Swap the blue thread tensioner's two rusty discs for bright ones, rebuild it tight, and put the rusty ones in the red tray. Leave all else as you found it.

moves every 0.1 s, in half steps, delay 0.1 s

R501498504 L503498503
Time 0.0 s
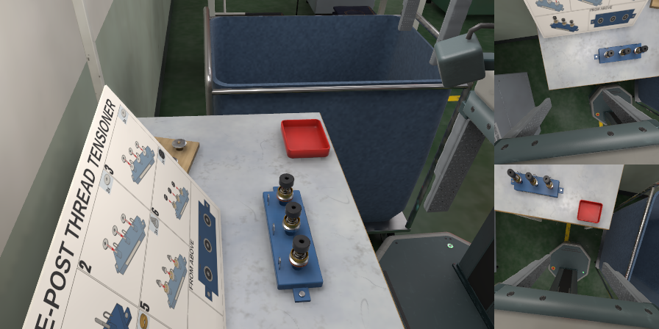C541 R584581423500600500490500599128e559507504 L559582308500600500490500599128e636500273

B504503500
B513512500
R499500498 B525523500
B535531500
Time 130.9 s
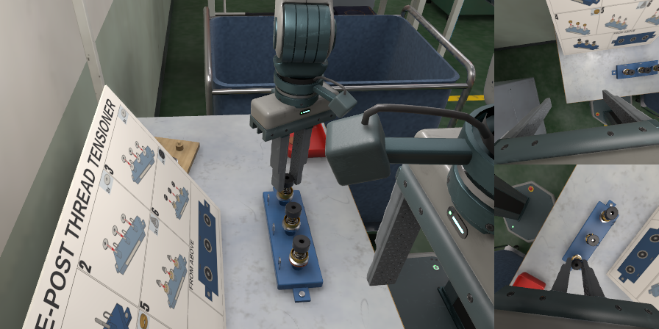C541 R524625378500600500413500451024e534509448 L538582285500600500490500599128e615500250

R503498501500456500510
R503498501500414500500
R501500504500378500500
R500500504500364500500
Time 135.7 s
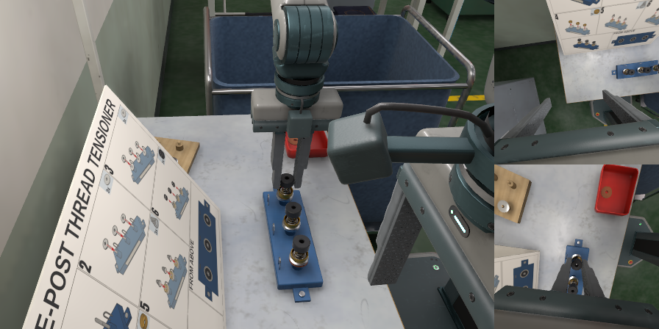C541 R524625378500600500600500498025e526529458 L538582285500600500490500599128e615499250

R501500502500634500500
R501500502500630500500
R501500502500608500500
R501500502500584500500
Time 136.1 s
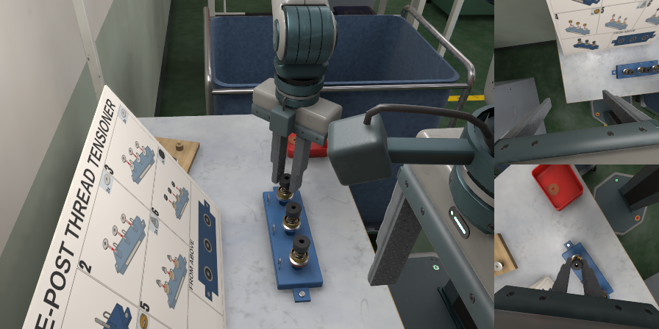C541 R524625378500600500573500432025e527525457 L539582285500600500490500599128e615500250

R501500502500562500500
R501500502500552500500
R501500502500550500500e504488490
R501500502500548500500
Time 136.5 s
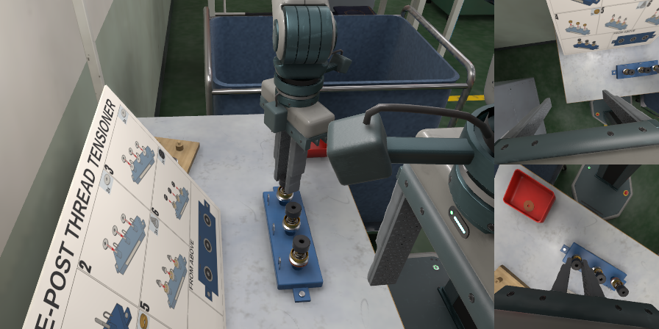C541 R524625378500600500544500410025e528523456 L538582285500600500490500599128e615500250

R501500502500548500500
R501500502500548500500
R501500502500548500500
R501500502500548500500
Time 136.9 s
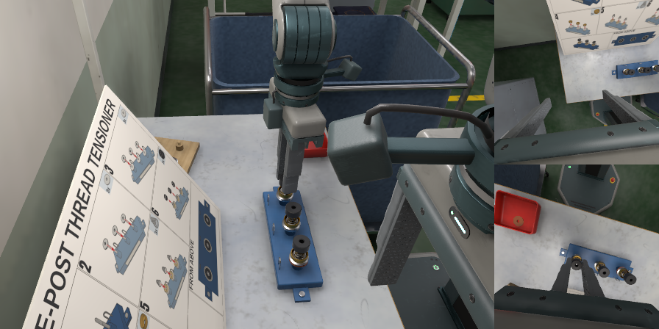C541 R524625378500600500518500402025e529521455 L538582285500600500490500599128e615500250

R501498502500548500500
R501498502500546500500
R501498502500538500500
R501498502500528500500
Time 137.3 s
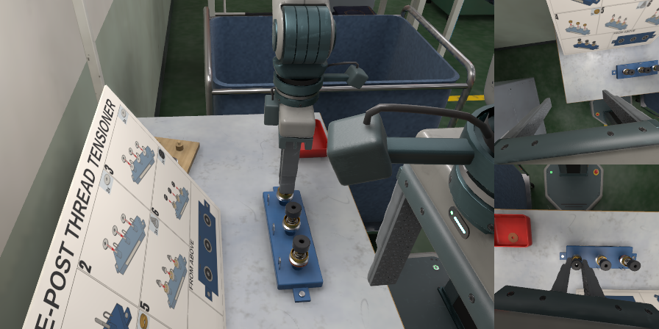C541 R524625378501600500493500400025e530519454 L538582285500600500490500599128e615500250

R501498502500522500500
R501498502500518500500
R501498502501518502500
R501498502501516502500
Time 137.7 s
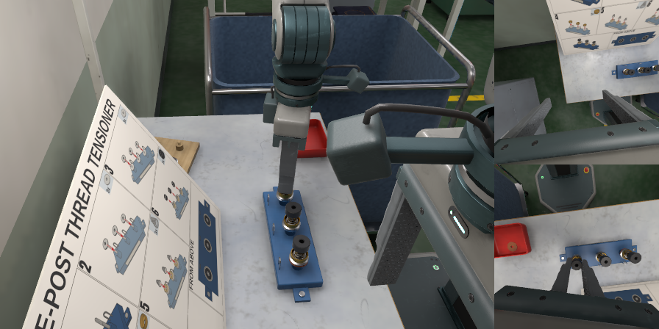C541 R524625378501600500480500402025e530518453 L538582285500600500490500599128e615500250

R503498501500496500500
hold
hold
hold
